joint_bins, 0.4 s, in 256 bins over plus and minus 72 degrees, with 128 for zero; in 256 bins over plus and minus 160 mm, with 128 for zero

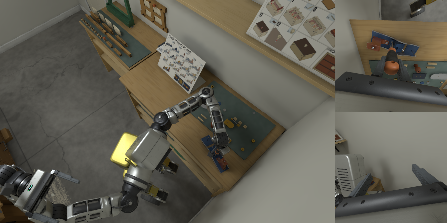R joints 58 146 47 70 -38 115 -159, -39 -273 683, 97 6 -24, 8 -99 7, 110. L joints 100 54 -88 116 -86 99 -66, 400 225 192, 7 9 -99, -79 62 0, 31. Torso joints 434. Base. Camera 314 -164 1321, -23 41 -88, 93 37 -7

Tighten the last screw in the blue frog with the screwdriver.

128 128 128 129 128 128 128 255 130 124 124 121 135 131 213 1 129 128 128 128
